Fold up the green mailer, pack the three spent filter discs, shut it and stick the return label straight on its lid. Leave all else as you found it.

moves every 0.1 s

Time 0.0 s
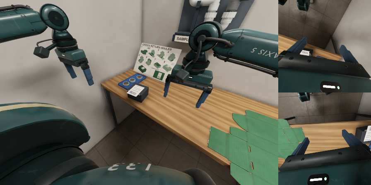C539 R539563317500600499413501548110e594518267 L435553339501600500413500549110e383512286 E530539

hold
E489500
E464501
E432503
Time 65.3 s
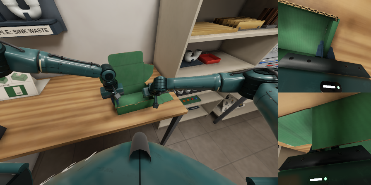C545 R512612357483584551405500468030e589543306 L464609338500600501405500468009e405521302 E500545

R500500498500501501503
R501485495499501500500
R501468492498501499503
R501456490497501499500
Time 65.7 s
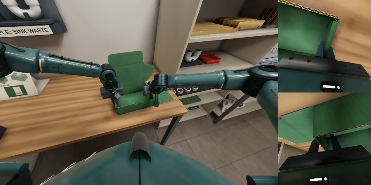C545 R512605355484585549405500469035e590539305 L464609338500600501405500468009e405521302 E500545

R504457491496502499489
R520466498494502501500 L498502500500501498500
R536477505492502503481 L497502501500502496500
R545486505490504507500 L496502503500505495500
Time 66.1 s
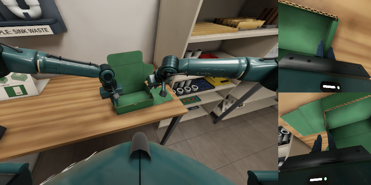C545 R518592353484589544404497472020e598531301 L463609338501600502405502469009e404522301 E500545

R545491501489505510491 L495502504500507495500
R543496496488506511500 L494502505501508495500
R540500491486506511495 L494502506500509495500
R535503487486506511500e525504474 L495502506500509495500
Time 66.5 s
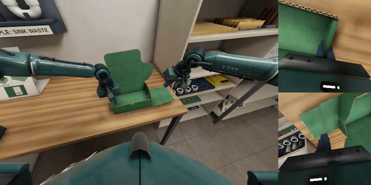C545 R538588353473592528404477483000e612533290 L461609340509600503402509481009e399524299 E500545

R531505484486506511500 L495502506500509494500
R527507483486505511500 L495502506500509494500
R523511484486503511500 L495502505500508495500
R515518488486500511500 L497502504500506495500
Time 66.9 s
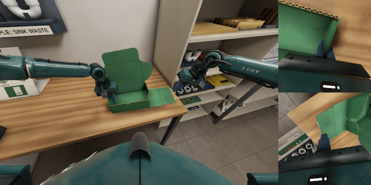C545 R550591346459591511409460496000e619536281 L459609342516599502402516493009e396527297 E500545

R507523492488498510500 L498502503499504495500
R502517496493498506500
hold
R500501500
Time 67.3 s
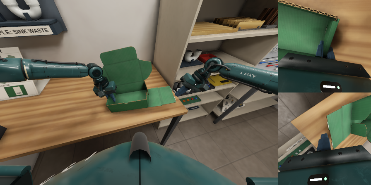C545 R552598343451587500413451499000e620540280 L458609343520598501402520496009e394528296 E500545

hold
R499502501500500500500 L499502500499500499500
R495511503500498502500 L499502500499500498500
R490520505499496505500 L499502500499500498500
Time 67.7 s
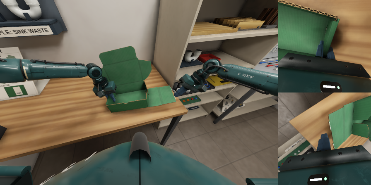C545 R551601344449586499414449498000e619541281 L458609343522598502402522497009e394528295 E500545

R485524505499496507500
R483523504500497507500 L500502500499500499500
R480521502500498507500
R479518500500499507500 L500502500499500500500
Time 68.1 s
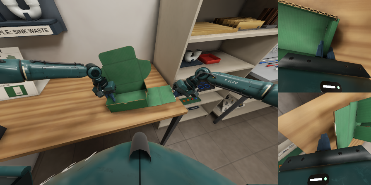C545 R543610345440580496420440495000e615548285 L458609343523597502403523497009e393529295 E500545

R484509500500500505500 L500502500499500504500
R492501500 L501503500499500508500
R495498500 L501503500499500510500
R495499500 L501503500499500510500
